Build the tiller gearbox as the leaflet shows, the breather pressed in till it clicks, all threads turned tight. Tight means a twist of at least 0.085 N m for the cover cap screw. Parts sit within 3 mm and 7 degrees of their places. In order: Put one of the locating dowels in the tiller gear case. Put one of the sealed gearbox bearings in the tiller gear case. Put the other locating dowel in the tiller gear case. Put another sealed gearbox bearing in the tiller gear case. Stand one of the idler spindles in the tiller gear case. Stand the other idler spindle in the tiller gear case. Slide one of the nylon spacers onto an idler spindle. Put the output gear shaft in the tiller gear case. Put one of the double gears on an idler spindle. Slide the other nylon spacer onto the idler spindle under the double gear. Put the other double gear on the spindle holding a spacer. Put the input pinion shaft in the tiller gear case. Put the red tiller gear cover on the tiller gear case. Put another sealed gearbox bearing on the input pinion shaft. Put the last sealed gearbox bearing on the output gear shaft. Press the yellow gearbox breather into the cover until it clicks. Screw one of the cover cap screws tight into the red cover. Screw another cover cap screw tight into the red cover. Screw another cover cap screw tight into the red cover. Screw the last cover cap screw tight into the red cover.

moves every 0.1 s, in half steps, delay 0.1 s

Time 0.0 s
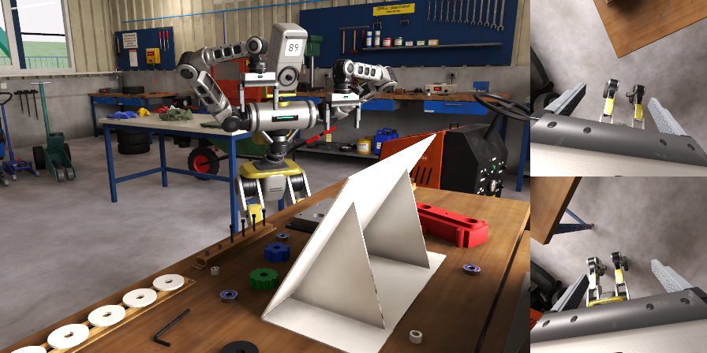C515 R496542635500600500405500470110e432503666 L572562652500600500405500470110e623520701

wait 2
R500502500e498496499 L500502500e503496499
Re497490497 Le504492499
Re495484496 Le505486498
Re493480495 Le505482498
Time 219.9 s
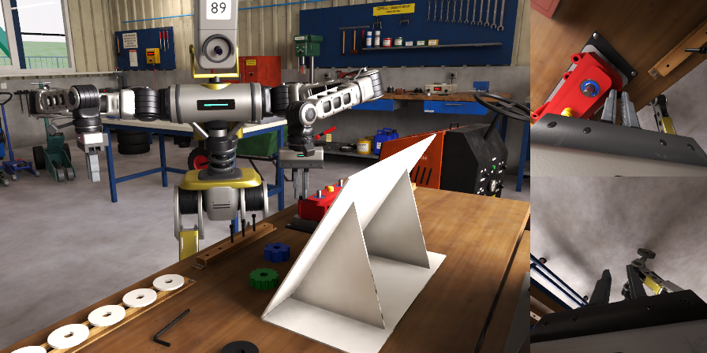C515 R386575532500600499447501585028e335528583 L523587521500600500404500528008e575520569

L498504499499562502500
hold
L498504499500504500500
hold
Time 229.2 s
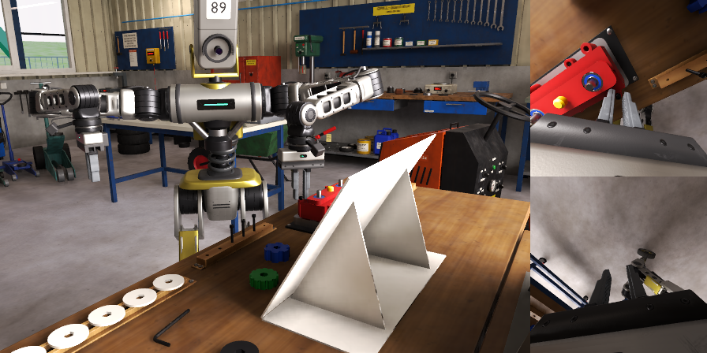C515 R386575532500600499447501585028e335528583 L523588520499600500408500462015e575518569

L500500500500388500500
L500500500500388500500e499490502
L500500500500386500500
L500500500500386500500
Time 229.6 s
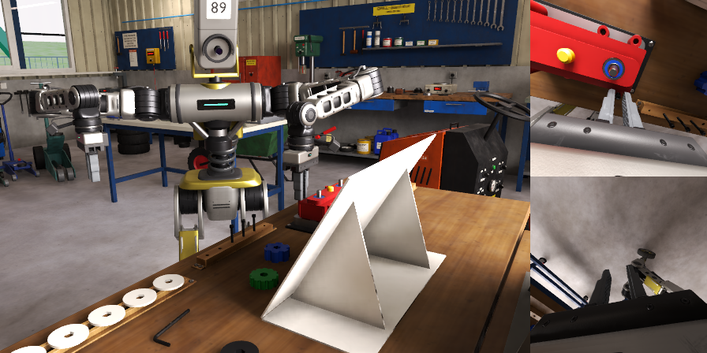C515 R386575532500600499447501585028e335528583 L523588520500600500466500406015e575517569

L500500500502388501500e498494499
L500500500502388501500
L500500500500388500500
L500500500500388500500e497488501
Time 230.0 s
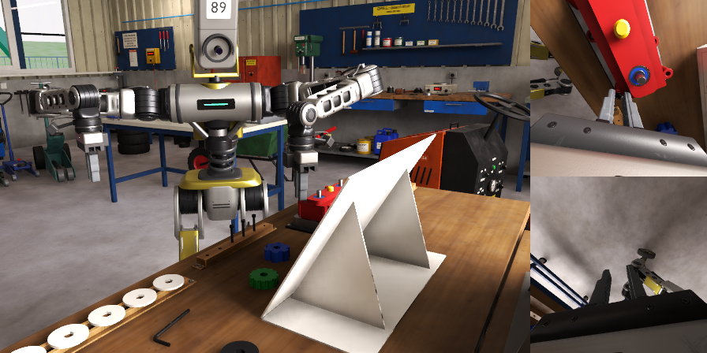C515 R386575531500600499447501585028e335528583 L523588520499600500547500412015e574516569

L500500500500386500500
L500500500501386498500
L499500502502388501500
L500500500500388500500e494490498
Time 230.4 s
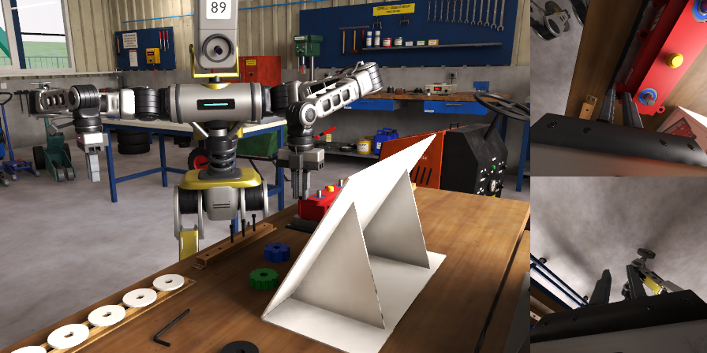C515 R386575532500600500447501585028e335528583 L523588520499600500597501476015e574514569

L500500500500388500500
L500498500500388500500
L500500500502386501500e497488501
L500500500502386501500
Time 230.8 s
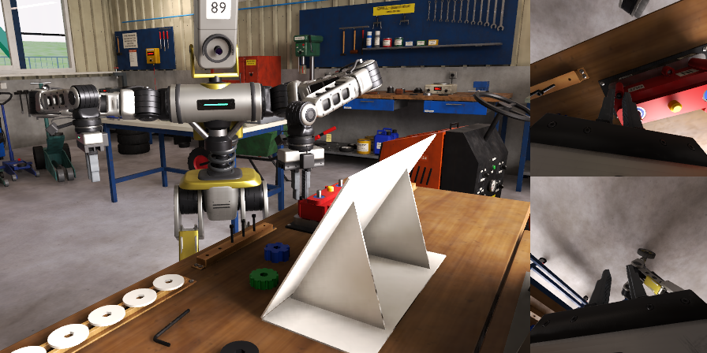C515 R386575532500600499447501585028e335528583 L523588520499600500583501556015e573512569

L500500500500388500500
L500500500500388500500
L500500500502388501500e492486497
L500500500502388501500
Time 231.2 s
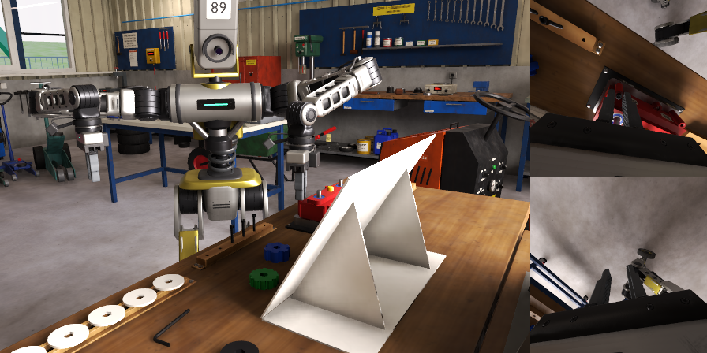C515 R386575532500600499447501585028e335528583 L523588520499600500514500599015e572510569

L500500500501386498500
L500500500501412498500
L498500499500456500500
L500500500
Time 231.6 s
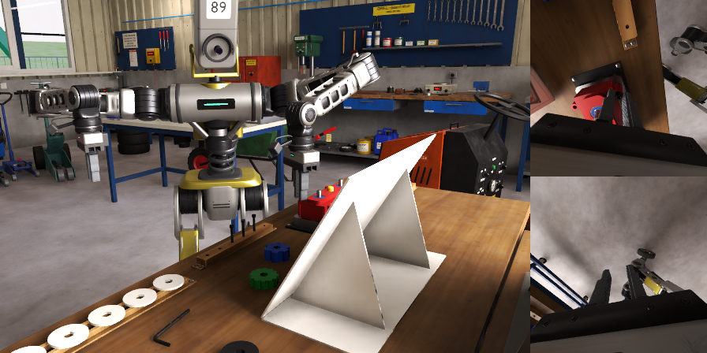C515 R386575532500600500447501585028e335528583 L523588520500600500455500589015e571508568

hold
L500500500500502500485
hold
L500500500
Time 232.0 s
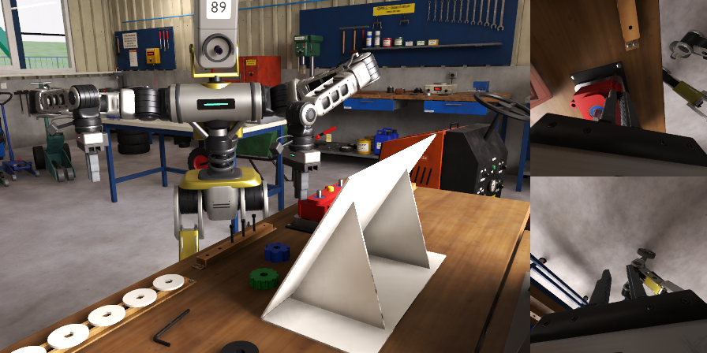C515 R386575532500600499447501585028e335528583 L523588520500600500455500589008e571508569

hold
L500500500500524500500
L500500500500570500500
L501500498500602500500e502506501
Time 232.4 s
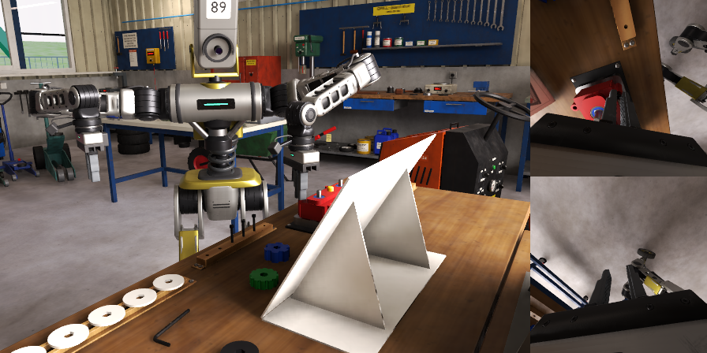C515 R386575532500600499447501585028e335528583 L523588520499600500477500597008e572509569

L501500498500610500500
L501500498498612499500
L501500498497612501500
L501500498497612501500e504506501
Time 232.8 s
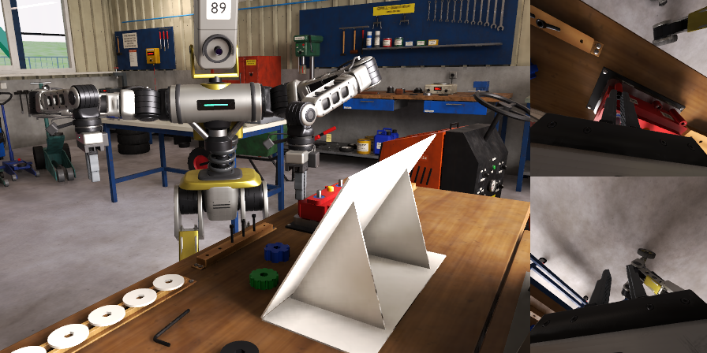C515 R386575532500600499447501585028e335528583 L523588521499600500556500583008e573511569

L501500498498614499500
L501500498498614499500
L501500498500612500500
L499500497500612500500
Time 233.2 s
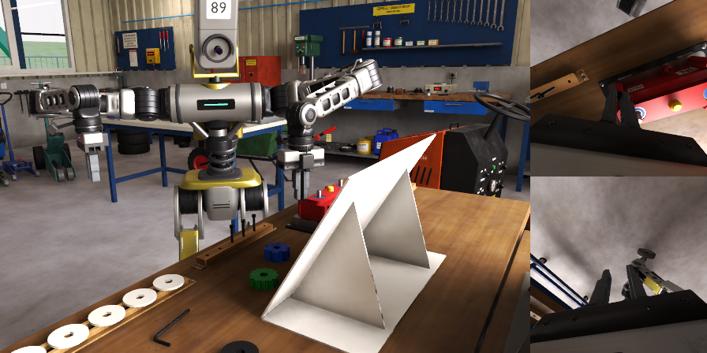C515 R386575532500600499447501585028e335528583 L523588521500600501599500514008e573513569

L499500497497612501500e502506501
L499500497497614501500
L499500497499614502500
L499500497499612502500
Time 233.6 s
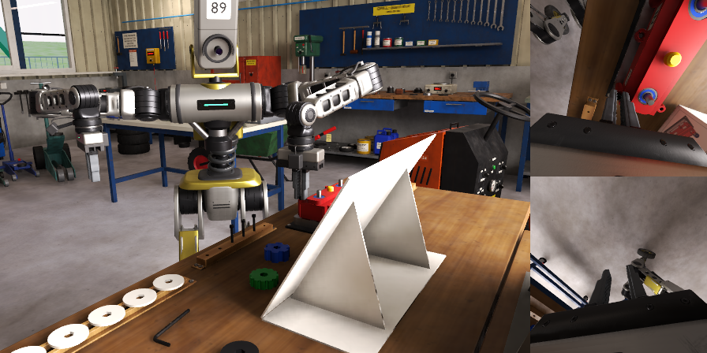C515 R386575532500600499447501585028e335528583 L524588521500600501577500436008e574515569

L499498497497612501500e502504501
L499498497497614501500
L499498497497614501500
L499498497500612500500e499504497
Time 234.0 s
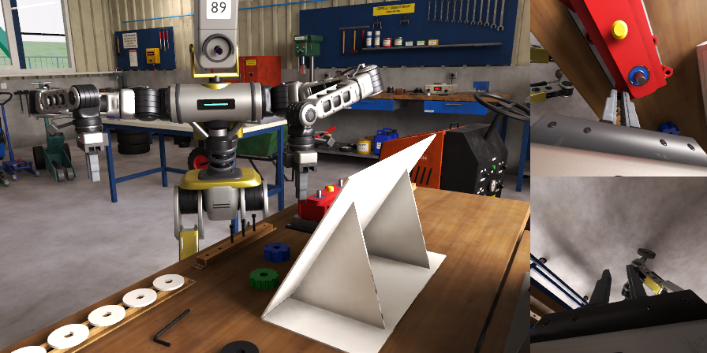C515 R386575532500600499447501585028e335528583 L524588521500600500504500400008e575517569

L498498499500612500500
L498498499497614501500
L498498499499614502500
L498498499499612502500e500502500
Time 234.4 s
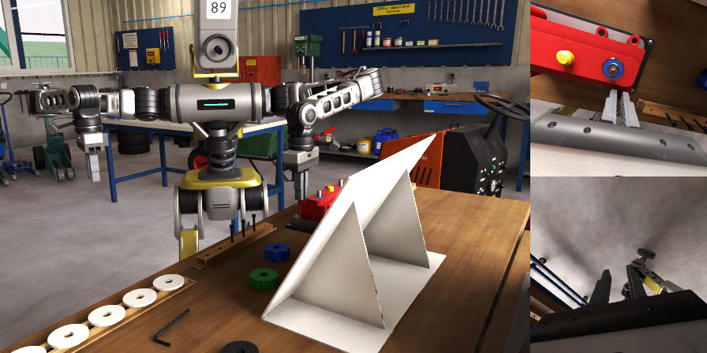C515 R386575532500600500447501585028e335528583 L524588520500600500428500430008e575518569

L498498499500612500500
L498498499498614499500
L498498499498614499500
L500498500500612500500e500498500
